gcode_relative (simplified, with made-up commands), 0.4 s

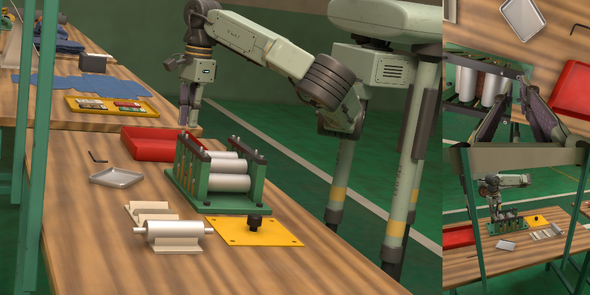R 612 -40 152, 0 1 -100, 19 -98 0, 14. Base. Camera 1220 1562 474, -39 -90 -22, -92 37 13

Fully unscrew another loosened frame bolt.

G91 G1 X-25.5 Y1.1 Z4.7 A-0.1 B0.2 C-47.6 S14.0
